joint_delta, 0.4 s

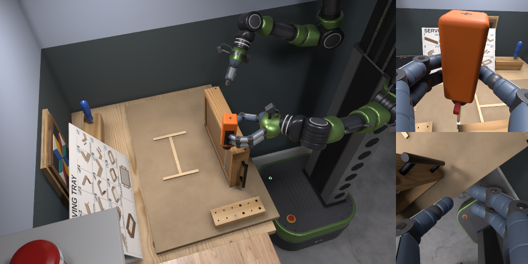R joints 7 -17 130 38 -80 115, 427 -193 1048, 26 0 -97, -52 -85 -14, 21, tips 0 -20 145, 12 19 147, -12 18 147. L joints 12 -15 123 72 -64 25, 559 178 1190, 98 -13 -12, -14 -99 -6, 36, tips 0 26 144, 12 -27 145, -12 -26 146. Torso joints 787. Base. Camera 817 758 1951, -16 -62 -77, -96 28 -3

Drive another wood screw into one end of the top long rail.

R528473486529523427499i500500500m500500500 L286543543313650686485t500465485i500531487m500531487 B500500500
